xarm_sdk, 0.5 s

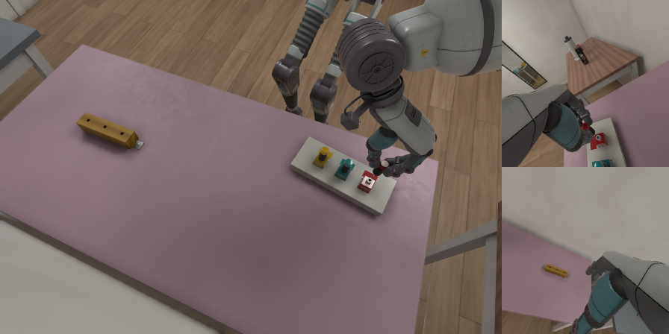R 625 -308 409, 0 0 -100, 100 0 0, 119, tips 21 -14 152, 30 130 154, 6 130 155. L 631 438 132, 1 -1 -100, 30 -95 1, 7, tips 21 -44 153, 34 -72 155, 9 -70 154. Camera 1023 396 648, -37 -29 -88, -60 80 -1
right.set_servo_cartesian([625.0, -308.2, 408.9, 180.0, 0.0, 90.0])
right.set_gripper_position(850)
right.move_thumb(21.3, -13.6, 151.9)
right.move_index(29.9, 129.6, 153.6)
right.move_middle(5.7, 130.3, 154.5)
left.set_servo_cartesian([631.2, 437.8, 131.8, 179.2, -0.4, 17.6])
left.set_gripper_position(49)
left.move_thumb(21.3, -43.9, 152.7)
left.move_index(33.6, -72.0, 154.5)
left.move_middle(9.2, -70.3, 154.2)

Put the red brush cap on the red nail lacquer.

right.set_servo_cartesian([625.1, -308.9, 408.8, 180.0, 0.0, 90.0])
right.move_thumb(21.2, -13.5, 151.9)
left.set_servo_cartesian([631.3, 438.2, 124.1, 179.4, -0.3, 18.6])
left.set_gripper_position(0)
left.move_thumb(23.3, -60.0, 147.5)
left.move_index(31.7, -62.3, 151.3)
left.move_middle(8.1, -63.0, 150.3)
